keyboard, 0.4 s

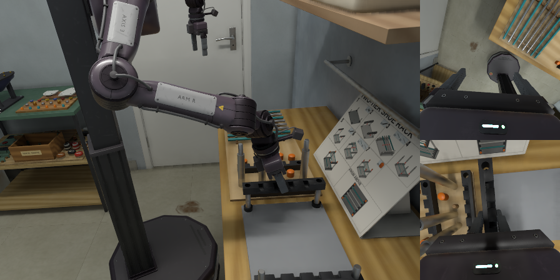R 162 538 663, 34 94 0, 0 0 -100, 28. L -69 300 1337, 0 100 0, 39 0 -92, 110. Base. Camera 634, -4 49 87, 100 8 0

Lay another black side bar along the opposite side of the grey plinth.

R> d1 f24 w1 x7
